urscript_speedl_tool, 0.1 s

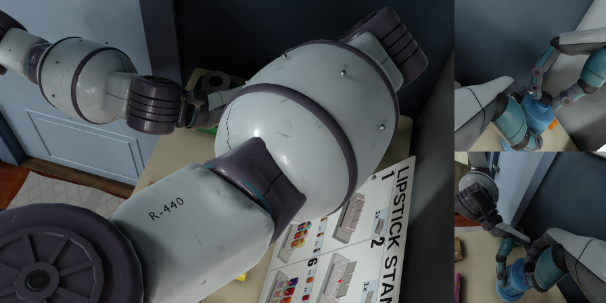R 118 617 512, 0 100 -2, -31 2 95, 20, tips 21 38 153, 34 77 154, 9 79 154. L 113 694 517, 75 52 -41, -49 1 -87, 73, tips 22 -10 153, 34 -103 155, 9 -104 154. Base. Camera 785, 0 82 57, 100 0 0

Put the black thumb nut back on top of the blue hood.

speedl(in_tool([0.004, 0.003, 0.000, 0.01, -0.02, 1.19]), a=5) # right
rq_move(244) # right
set_thumb([0.000, 0.000, 0.000]) # right
set_index([0.000, 0.000, 0.000]) # right
set_middle([0.000, 0.000, 0.000]) # right
speedl(in_tool([0.000, 0.000, 0.000, 0.00, 0.00, 0.00]), a=5) # left
rq_move(131) # left
set_thumb([-0.003, 0.011, 0.004]) # left
set_index([0.000, 0.000, 0.000]) # left
set_middle([0.000, 0.000, 0.000]) # left
set_base([0.000, 0.000, 0.00])
